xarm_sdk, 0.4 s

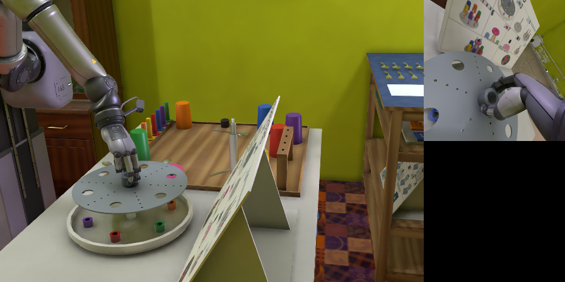R 453 -333 901, 0 0 -100, 65 -76 0, 29, tips 13 17 104, 20 59 105, 5 59 105, -9 35 47. Base. Camera 859 -1178 1336, -23 90 -37, 97 23 -4
arm.set_servo_cartesian([452.6, -332.6, 900.8, -179.9, -0.2, 40.5])
arm.set_gripper_position(307)
arm.move_thumb(13.3, 17.3, 104.5)
arm.move_index(20.0, 59.3, 105.5)
arm.move_middle(4.8, 58.7, 104.9)
arm.move_ring(-8.7, 35.4, 47.2)
base.move(0.0, 0.0, 0.0)

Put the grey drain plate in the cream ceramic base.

arm.set_servo_cartesian([454.3, -350.8, 876.0, -180.3, 0.1, 36.5])
arm.set_gripper_position(153)
arm.move_thumb(13.4, 39.2, 97.5)
arm.move_index(18.5, 48.5, 102.5)
arm.move_middle(5.0, 48.4, 101.8)
arm.move_ring(-8.7, 36.2, 46.3)
base.move(-0.2, -0.1, 0.0)
